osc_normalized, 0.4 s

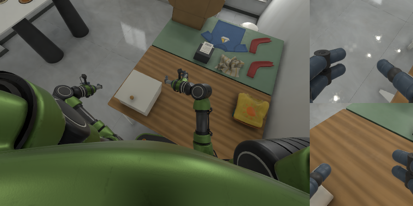R 516 -47 197, 81 22 -55, 33 -94 12, 80, tips 0 -49 146, 12 48 146, -12 48 146. L 409 458 135, 63 27 -73, 22 -96 -17, 40, tips 0 29 146, 12 -28 146, -12 -28 147. Base. Camera 87 9 821, 35 5 -93, 15 -99 0

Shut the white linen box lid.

[0.125, -0.456, -0.120, -0.003, 0.064, -0.259, -0.27, 0.000, 0.000, 0.000, 0.000, 0.000, 0.000, 0.000, 0.000, 0.000, 0.000, 0.000, 0.000, 0.000, 0.000, 0.000, 0.36, 0.000, 0.000, 0.000, 0.000, 0.000, 0.000, 0.000, 0.000, 0.000, 0.000, 0.000, 0.000]
